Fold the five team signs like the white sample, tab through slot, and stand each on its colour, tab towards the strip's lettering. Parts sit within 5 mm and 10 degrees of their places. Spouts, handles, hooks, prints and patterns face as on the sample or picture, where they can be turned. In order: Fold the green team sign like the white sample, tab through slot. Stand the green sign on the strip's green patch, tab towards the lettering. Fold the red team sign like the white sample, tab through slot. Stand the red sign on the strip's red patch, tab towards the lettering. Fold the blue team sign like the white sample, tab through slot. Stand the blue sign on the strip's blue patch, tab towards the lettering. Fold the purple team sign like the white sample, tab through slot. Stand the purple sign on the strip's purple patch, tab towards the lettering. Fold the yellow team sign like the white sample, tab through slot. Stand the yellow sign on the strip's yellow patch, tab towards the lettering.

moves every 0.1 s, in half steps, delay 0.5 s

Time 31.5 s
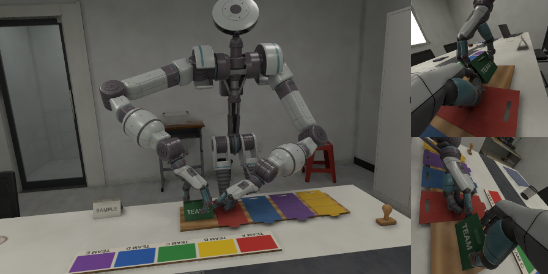C512 R485628504492600505582509443058t522519653i530598654m506598654e391517579 L517645518457590506566526570000t544404617i539365650m507450581e641590607

Li499507502
R498502499500506500500 Li500507502
R495496503502522501500t498503500 L502504501
R491490501502534501500 L501502503
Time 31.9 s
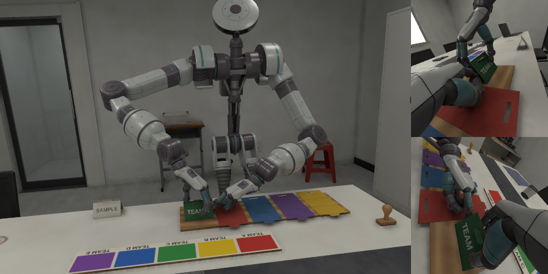C512 R485628504492600505582509443060t522518653i530597654m506598654e391518579 L517645518458591507566525570000t544404617i539366650m507450581e641590607

R489486503500540500500 L501500503
R489484501499540502500t500500499 L501500503i499505502
R487488502501540503500t501499500 L501498503i499503502
R488490498502540501500t501503500i500495500m500496500 L501498503
R490492499500540500500t501507500i500492499m500493500 L502496501i500499500
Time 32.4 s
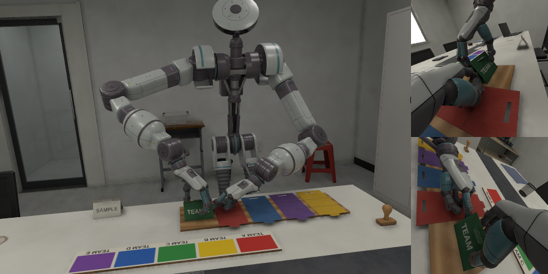C512 R485628504492600506577510437058t522518654i530597655m506598654e391518580 L517645518458591507566525571000t544404617i540366650m507450581e641590607

R492494499499538502500t500511500i500489500m500490500 L504494501i500497500
R491494501501538503500t500511500i500489500m500489500e502504501 L510492501
R494496500502536501500t500511500i500489500m500489500e503504497 L526490504i501496498
R496498499500530500500t500509500i500494500m500495500 L547488505i501497498
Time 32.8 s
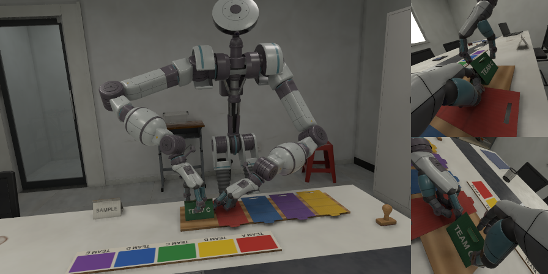C512 R482625505494599509556511418057t521520653i530597655m506598654e389518584 L517644518459591507566525571000t544404617i539370651m507450581e641590607

R497502501502522501500t500504500i500496500m500495500 L565492509
R498500499499516502500t500499500m500499500 L575494510
R498500499499510502500t500506498i500494498m500496499 L581498510
Rt500501500i500499500m500499500 L586502514
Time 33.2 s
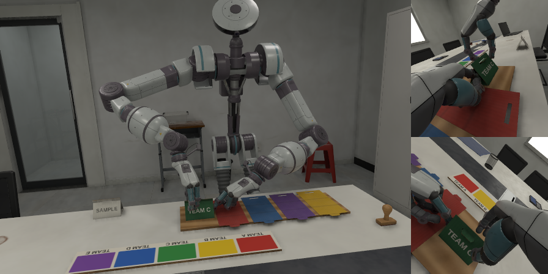C512 R480623504496599511530511405037t521529653i530585655m506587655e389519585 L518643518459591508567524571000t544404617i539367651m507450581e642590607

Rt500504499i500498499 L580500512
Rt501508498i500495499m500498499 L568500510
Rt500499500i500501500m500499500 L544500506
Ri500503501 L520500503
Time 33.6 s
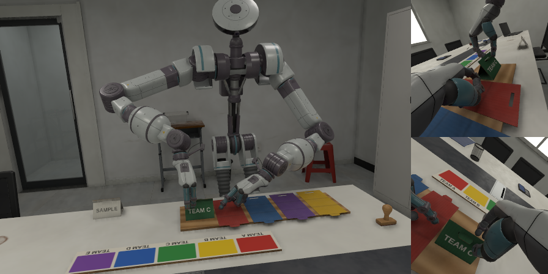C512 R479622504499599511513511401022t522537654i530578655m506580655e389521585 L530640519459591507567524571000t544404617i540364650m507450581e653586610

hold
hold
hold
hold
